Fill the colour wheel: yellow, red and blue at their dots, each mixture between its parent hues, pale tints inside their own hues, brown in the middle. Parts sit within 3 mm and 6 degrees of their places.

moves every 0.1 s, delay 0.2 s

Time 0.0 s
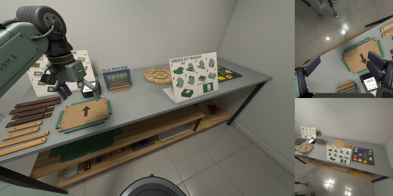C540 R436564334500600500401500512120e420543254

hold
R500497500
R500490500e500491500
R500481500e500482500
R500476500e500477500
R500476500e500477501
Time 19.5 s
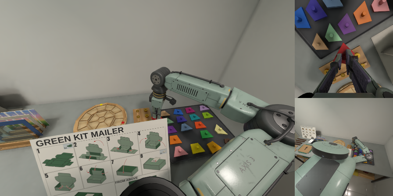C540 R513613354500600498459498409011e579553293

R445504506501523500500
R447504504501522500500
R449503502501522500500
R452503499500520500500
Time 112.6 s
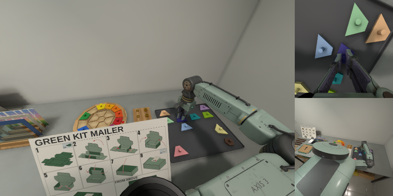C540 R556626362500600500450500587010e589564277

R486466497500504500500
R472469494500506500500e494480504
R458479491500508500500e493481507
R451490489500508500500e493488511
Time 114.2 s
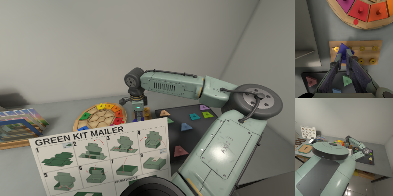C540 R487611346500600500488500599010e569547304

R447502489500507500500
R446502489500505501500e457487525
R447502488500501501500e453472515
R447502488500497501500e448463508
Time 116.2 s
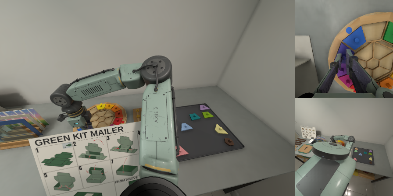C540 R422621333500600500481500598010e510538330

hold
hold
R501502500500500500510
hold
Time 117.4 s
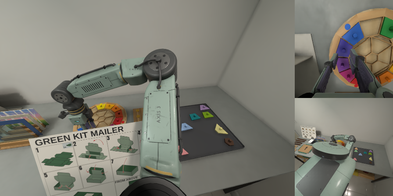C540 R427617334500600501486499599034e512532327

R556496511499506499500e557520493
R556499511500505499500e558533495
R556499512500502499500e555533490
R555499513500496500500e549522482
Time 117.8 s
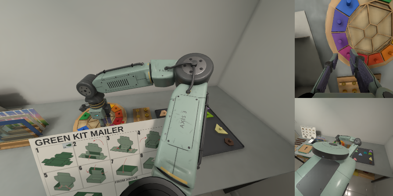C540 R449613338500600500496500600034e534533322

R555500512500489499500e545514475
R555500512500484499500e541513473
R556500512500482499500e539514471
R557499512500481499500e537515470
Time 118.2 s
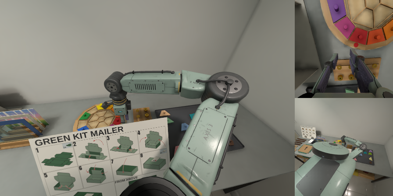C540 R473613343500600500487500599034e556544315

R555500511500481499500e532515470
R555500512500480499500e528514470
R556501512500480499500e525514470
R556501512499481499500e522514472
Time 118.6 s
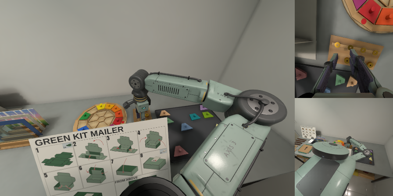C540 R493613347500600500464499593034e572550302

R556501512500481499500e518511473
R556501512500480500500e515505473
R555501512500480499500e512503476
R555502512500481499500e510508481
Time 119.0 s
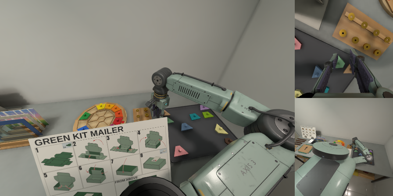C540 R520613353500600500436500577034e582556289

R555503512500481499500e510511482
R555502512500481500500e508510485
R556502512500480499500e506509488
R555503512500480499500e505510490
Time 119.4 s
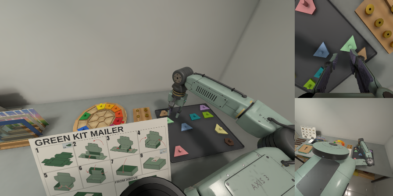C540 R544614358500600500418500557034e587560280

R555504512501480499500e503508495
R554505512500481499500e502507497
R546508510500484499500e501507500
R534512507500487499500e501508501
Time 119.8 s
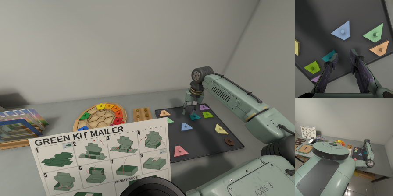C540 R567615363499600500405500531034e589564276

R520512505501491499500e501507500
hold
hold
hold
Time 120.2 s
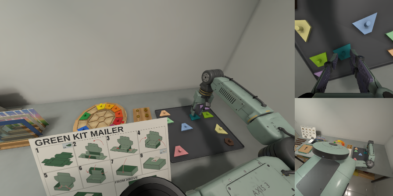C540 R580620366500600500401500515034e589567276

R500500500
R500504500
R499511500
R499515500
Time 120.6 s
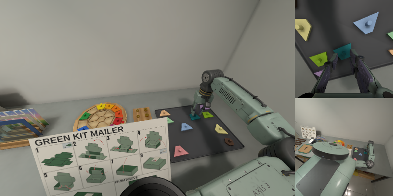C540 R580620366500600500401500515034e589567276

R500514500
R500509500500500500466
R500506500
hold
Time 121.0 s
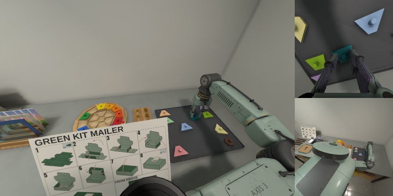C540 R580625366500600500401500515034e590570276

R500502500
hold
hold
hold
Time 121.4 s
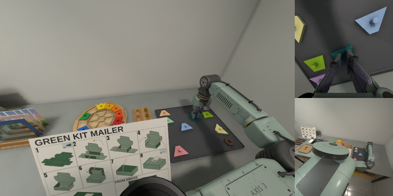C540 R580626366500600500401500515011e590571276

hold
hold
R499486500500502500500
R496472500500505500500e498484501
R486465499500511500500e497480502
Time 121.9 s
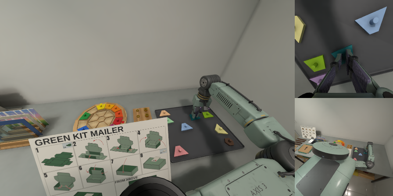C540 R580626366500600500401500515011e590571276

R473469497500516501500e496480504
R460480497500519501500e496485505
R452490496500519500500e496490507
R448497496500519500500e495492510
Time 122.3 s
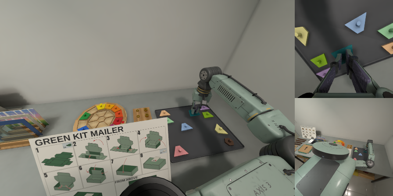C540 R574614365500600500404500529010e589564277

R449498496500519501500e494493512
R449499496500519501500e493493514
R450499496500519501500e492492516
R448499496500520501500e490490518
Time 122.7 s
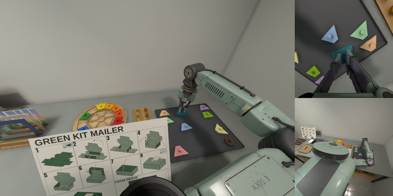C540 R553611363501600500416500555010e587559280

R450499496500520501500
R449499496500519501500
R448499496500519501500
R449499496500519500500e482487524
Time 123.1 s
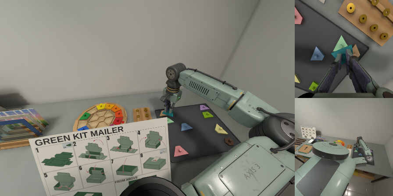C540 R532611362500600500435500576010e583556287

R448500495500520500500e479485525
R449500495500520501500e478487525
R449500496500520501500e476489526
R450500496500519501500e474490526
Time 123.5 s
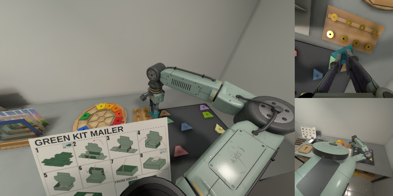C540 R512611360501600500455500589010e575551298

R449500496500519501500e471490526
R450500496500519501500e469490525
R450501495500519500500e468493525
R448501495500520500500e467505529
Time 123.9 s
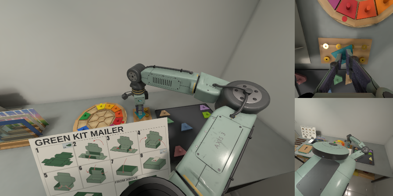C540 R488611358500600500486500599010e564546309

R449501496500518501500e465503526
R446501496e457483518
R446501496501502500500e449465510
R444501495501498500500e444463506
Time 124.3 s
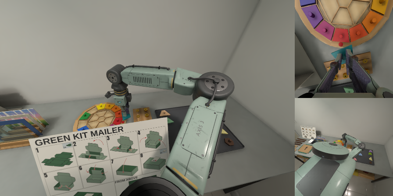C540 R466611356500600499513501599010e549546321

R445501495501497501500e445471504
R444502495500496501500e446484506
R445502495500495501500e449496508
R443502495500496501500e448501507
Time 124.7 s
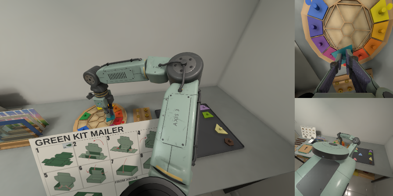C540 R443612354501600500513500599010e526532324

R445502496501497501500e449502504
R445503495e448503501
R448505495e449504499
R460509497e459504497
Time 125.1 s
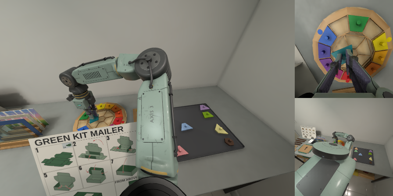C540 R420613352500600500508500600010e504531327

R472511498e471503497
R486508500e485502498
R496503500500500500500
hold
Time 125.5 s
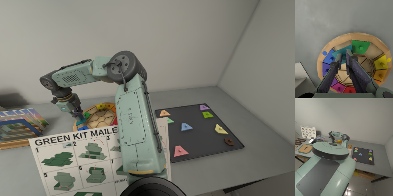C540 R402616351500600500507500600010e486533326

hold
R501510500500501500500e498500500
R501519500e495500499
R501520500e495501499
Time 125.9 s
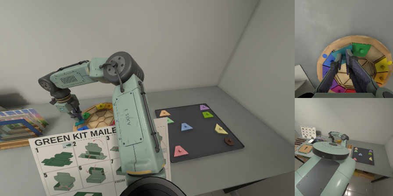C540 R401617351500600500507500600010e485533326

R500513500e497501500
R500506500
hold
hold
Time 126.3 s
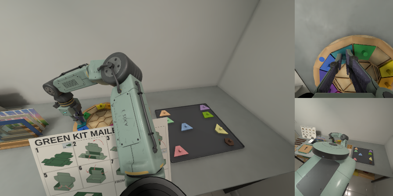C540 R401624351500600500508500600010e483534326

R500501500500500500510
hold
hold
hold
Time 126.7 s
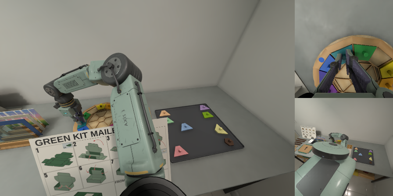C540 R401625351500600500508500600012e483534326

R501497500500500500513
R502486500
R508475500e514494500
R524475502e531496504
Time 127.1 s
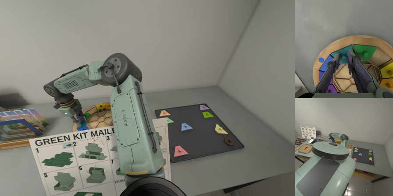C540 R401624351500600500508500600024e483534326

R543481504500499500500e547497505
R554490506e554497503
R556495506500501500500e555498500
R557498506499503500500e553498497
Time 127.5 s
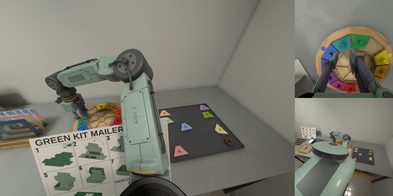C540 R408616351500600500508500600034e495532327

R556499506499504499500e550500494
R557499506499505499500e551504492
R557499505500505499500e553510492
R558499505500504499500e556521493
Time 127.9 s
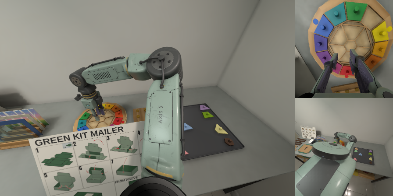C540 R431613354499600500510500600034e517531325

R557500506e556531493
R554500506499498500500e551531490
R549500505499493500500
R546500504500487499500
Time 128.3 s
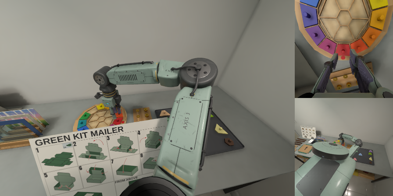C540 R458613356500600501516499599034e541538322

R544500504500483499500
R544500505500480499500
R542500505499480499500e526508480
R542501504499481499500e524506479
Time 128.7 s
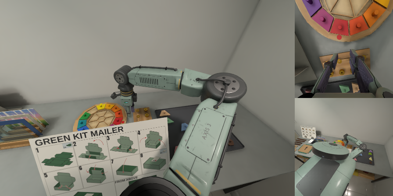C540 R478613358500600501499499600034e558545314

R542501504500481500500
R543500504500481500500
R543500504500481499500
R543501504500480499500e518508479
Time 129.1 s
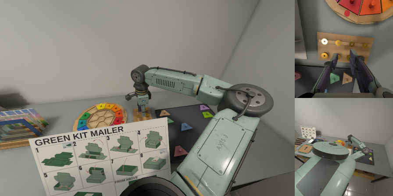C540 R496613360500600500471500596034e569549305

R543501505500480500500
R543500504500481500500
R543500504500480499500
R543501504500480499500e512507482
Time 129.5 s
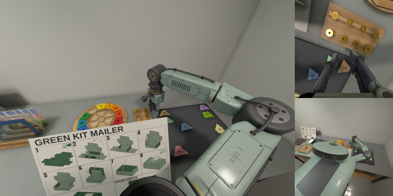C540 R512613361500600500448500585034e577554296

R542501504500481499500e509499482
R543501504500481500500e508499483
R544501504500480500500e508503484
R542501504500480499500e507507488
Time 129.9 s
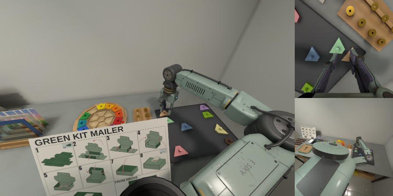C540 R532613363500600500424500565034e583557288

R542502505500480499500e506508490
R543501505500480499500e506507489
R544501504500480500500e505507491
R543501504500481500500e504506492
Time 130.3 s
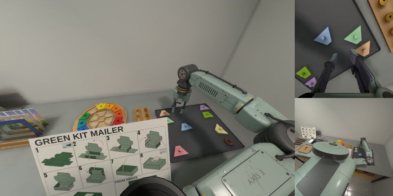C540 R551613365500600500409500541034e586559282

R542502504500481499500e503506494
R543502504500480499500e502504497
R543502504501480499500
R543502504501480500500
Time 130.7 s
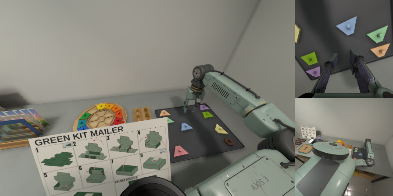C540 R569614367500600500401500514034e588562279

R542503504500481500500
R543503505500480499500e499504504
R540505504500481499500e498501505
R533509503500484499500
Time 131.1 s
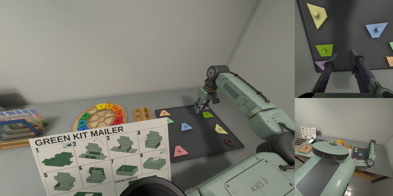C540 R587615368499600500401499485034e588565279

R524513503500487499500
R513509502
hold
R500500500
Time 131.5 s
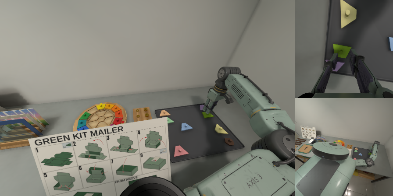C540 R601618370500600499407499462034e587567281

hold
R500501500500499500500
R500507500
R500513500
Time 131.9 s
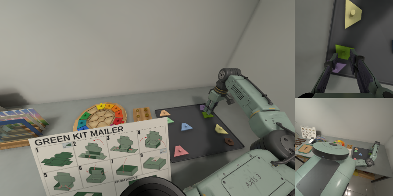C540 R602619370500600500408500460034e588567281

R501515500
R500512500500500500466
R500508500
R500505500
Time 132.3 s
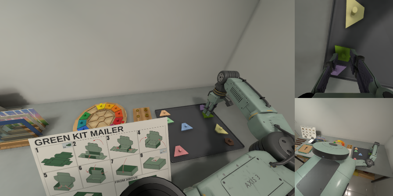C540 R603624370500600500409500460034e588570281

hold
hold
hold
hold
